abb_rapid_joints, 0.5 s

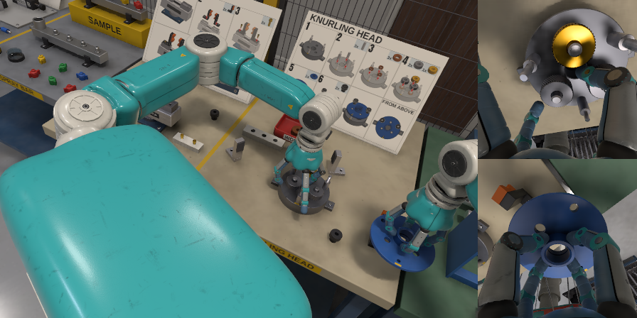R joints 93 59 -69 102 102 -95 -142, 459 -202 135, 0 -1 -100, -90 -44 1, 33, tips 0 -23 122, 24 0 123, 0 24 123, -23 0 122. L joints 90 35 -72 96 -88 90 43, 444 60 53, 0 0 -100, 80 -60 0, 59, tips 0 37 122, 98 0 106, 0 -35 125, -98 0 106. Torso joints 367. Base. Camera -79 -217 681, 52 47 -72, 76 -64 13
T_ROB_R: MoveAbsJ [93.2,58.5,-69.1,102.0,102.5,-95.5,-141.9], vmax, fine, tool0;
T_ROB_R: g_MoveTo 33.2;
T_ROB_R: Set_thumb [0.0,-22.7,122.4];
T_ROB_R: Set_index [23.6,0.0,122.6];
T_ROB_R: Set_middle [0.0,24.0,122.6];
T_ROB_R: Set_ring [-23.0,0.0,122.5];
T_ROB_L: MoveAbsJ [90.4,34.9,-72.5,96.1,-87.7,89.9,42.7], vmax, fine, tool0;
T_ROB_L: g_MoveTo 58.8;
T_ROB_L: Set_thumb [0.0,37.1,121.8];
T_ROB_L: Set_index [98.3,0.0,106.1];
T_ROB_L: Set_middle [0.0,-35.0,124.6];
T_ROB_L: Set_ring [-98.4,0.0,106.4];
Set_torso [367.3];
Set_base [0.0,0.0,0.0];

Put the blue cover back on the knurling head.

T_ROB_R: MoveAbsJ [93.3,58.5,-69.1,102.0,102.5,-95.6,-141.9], vmax, fine, tool0;
T_ROB_R: g_MoveTo 18.3;
T_ROB_R: Set_thumb [0.0,-0.5,111.2];
T_ROB_R: Set_index [-9.4,3.0,101.6];
T_ROB_R: Set_middle [0.0,-9.9,100.7];
T_ROB_R: Set_ring [9.9,3.0,101.5];
T_ROB_L: MoveAbsJ [90.4,34.9,-72.4,96.1,-87.7,89.9,42.7], vmax, fine, tool0;
T_ROB_L: g_MoveTo 50.3;
T_ROB_L: Set_thumb [0.0,32.0,123.0];
T_ROB_L: Set_index [97.6,0.0,106.6];
T_ROB_L: Set_middle [0.0,-32.0,123.5];
T_ROB_L: Set_ring [-98.1,0.0,106.3];
Set_base [0.3,0.0,0.0];
